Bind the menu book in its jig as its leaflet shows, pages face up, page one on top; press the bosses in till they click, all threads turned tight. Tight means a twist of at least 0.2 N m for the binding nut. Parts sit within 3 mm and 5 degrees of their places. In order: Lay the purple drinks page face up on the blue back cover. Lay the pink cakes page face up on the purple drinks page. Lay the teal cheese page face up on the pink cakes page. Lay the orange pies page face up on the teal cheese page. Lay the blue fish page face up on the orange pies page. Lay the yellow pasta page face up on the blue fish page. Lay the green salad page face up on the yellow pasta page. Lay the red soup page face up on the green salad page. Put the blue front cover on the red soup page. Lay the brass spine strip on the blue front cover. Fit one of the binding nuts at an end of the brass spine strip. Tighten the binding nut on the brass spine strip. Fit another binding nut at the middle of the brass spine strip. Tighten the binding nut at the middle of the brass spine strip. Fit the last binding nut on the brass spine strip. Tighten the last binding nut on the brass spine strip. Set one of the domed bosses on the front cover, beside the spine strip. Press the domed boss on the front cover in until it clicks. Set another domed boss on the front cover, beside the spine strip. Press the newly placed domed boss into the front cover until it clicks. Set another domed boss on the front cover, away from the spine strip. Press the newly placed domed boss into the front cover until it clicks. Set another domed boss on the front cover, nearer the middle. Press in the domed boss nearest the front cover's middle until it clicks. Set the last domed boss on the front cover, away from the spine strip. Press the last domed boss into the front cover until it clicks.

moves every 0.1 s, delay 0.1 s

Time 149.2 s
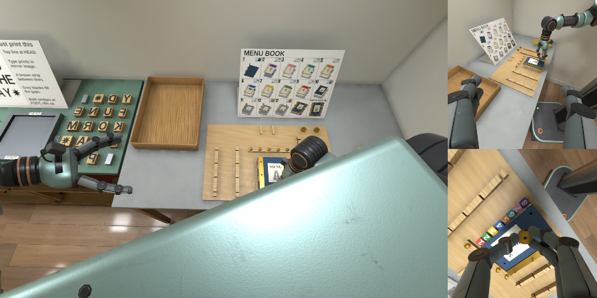C563 R551678308500600500451500413013t500487645i512517646m488517646e590613240 L434614301581550532537500407126t500575645i512426647m488426647e393611207

R468499492500457500500
R471502493500461500500
R477506494501468500500
R486505496501480500500
R495502498500492500500
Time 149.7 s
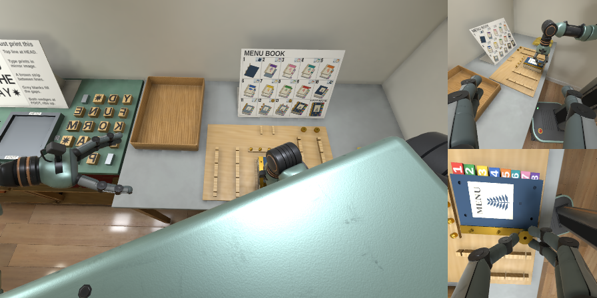C563 R536680305500600500517500401013t500487645i512517646m488517646e565619231 L434614301581550532537500407126t500575645i512426647m488426647e394611207

hold
hold
R502499499
hold
hold
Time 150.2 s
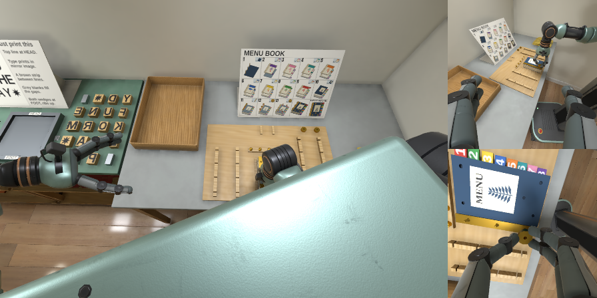C563 R535680305500600500520500402013t500487645i512517646m488517646e564619231 L434614301581550532537500407126t500575645i512426647m488426647e394611207

hold
hold
R502500500
hold
hold
hold
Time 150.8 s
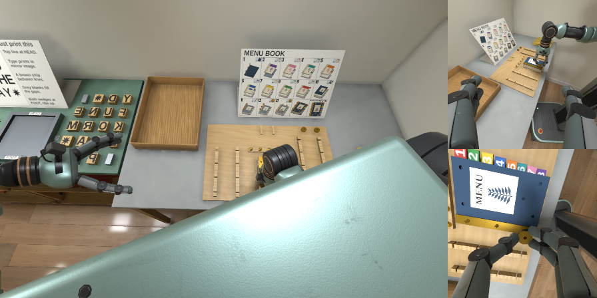C563 R535680305500600500520500402013t500487645i512517646m488517646e565619231 L434614301581550532537500407126t500575645i512426647m488426647e394611207

R500500499
R500502499500499500500
R500504499
R500505500501499500500
R501505499
R501505499
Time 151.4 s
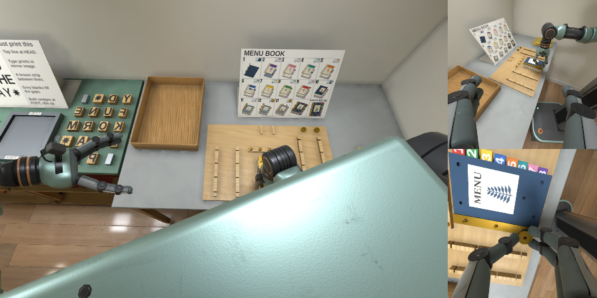C563 R535682305500600500521500402013t500487645i512517646m488517646e564619230 L434614301581550532537500407126t500575645i512426647m488426647e394611207

R501504499
R501503500
R501503500
hold
R501499499
